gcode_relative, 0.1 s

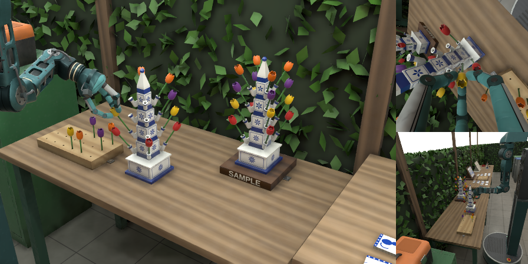R 390 -41 246, 37 -38 -85, -15 88 -46, 19, tips 0 -18 152, 16 9 152, -15 9 152. Base. Camera -505 -1069 836, 71 54 -45, 60 -80 -1

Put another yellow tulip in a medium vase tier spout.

G91 G1 X1.1 Y-1.1 Z-2.7 A0.0 B0.0 C0.0 S4.2
